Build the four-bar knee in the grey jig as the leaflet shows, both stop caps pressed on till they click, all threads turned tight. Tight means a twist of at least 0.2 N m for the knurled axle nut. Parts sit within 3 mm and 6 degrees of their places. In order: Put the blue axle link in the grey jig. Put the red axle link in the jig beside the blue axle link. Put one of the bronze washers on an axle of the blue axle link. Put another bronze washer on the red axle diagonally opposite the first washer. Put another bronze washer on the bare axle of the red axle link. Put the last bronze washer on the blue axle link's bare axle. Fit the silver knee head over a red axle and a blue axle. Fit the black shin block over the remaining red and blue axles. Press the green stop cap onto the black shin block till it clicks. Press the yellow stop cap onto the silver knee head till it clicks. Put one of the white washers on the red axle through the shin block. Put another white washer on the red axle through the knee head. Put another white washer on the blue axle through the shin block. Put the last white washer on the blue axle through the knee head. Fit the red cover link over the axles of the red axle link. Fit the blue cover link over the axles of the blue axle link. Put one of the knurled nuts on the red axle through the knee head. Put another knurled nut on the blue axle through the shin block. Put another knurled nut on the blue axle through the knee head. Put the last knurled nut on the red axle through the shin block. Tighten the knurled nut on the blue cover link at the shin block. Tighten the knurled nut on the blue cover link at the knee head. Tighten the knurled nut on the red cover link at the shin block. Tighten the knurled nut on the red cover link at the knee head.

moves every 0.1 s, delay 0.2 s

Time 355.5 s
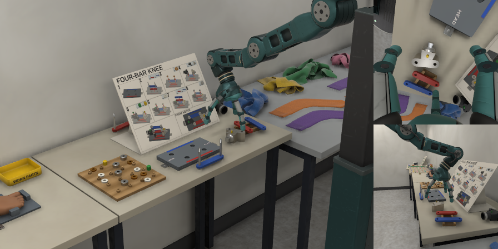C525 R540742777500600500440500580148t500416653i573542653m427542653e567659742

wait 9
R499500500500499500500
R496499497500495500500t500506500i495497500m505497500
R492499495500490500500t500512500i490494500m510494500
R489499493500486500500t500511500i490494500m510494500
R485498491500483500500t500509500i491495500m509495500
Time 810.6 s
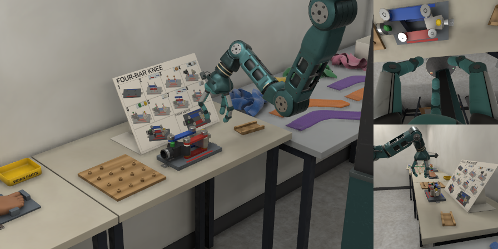C525 R530716735499600501599501512059t500462653i533519653m467519652e583685689

hold
R500500500
hold
hold
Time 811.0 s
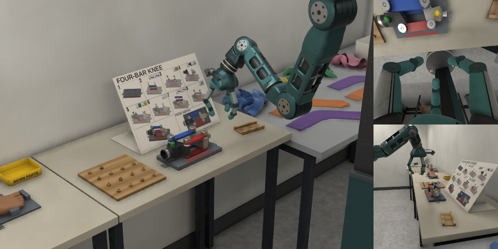C525 R533713732499600500599501512059t500462653i533519653m467519652e585686687

hold
hold
hold
hold
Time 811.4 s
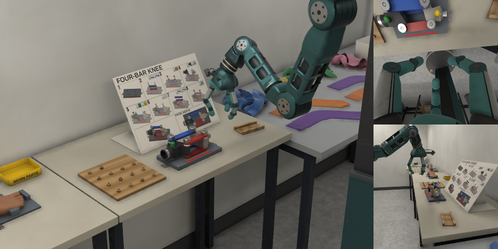C525 R533713732500600500599500512059t500462653i533519653m467519652e585686687

hold
hold
hold
hold
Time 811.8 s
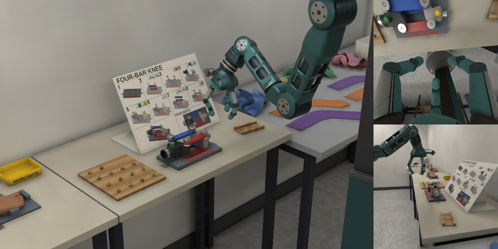C525 R533713732500600500599500512059t500462653i533519653m467519652e585686687

done
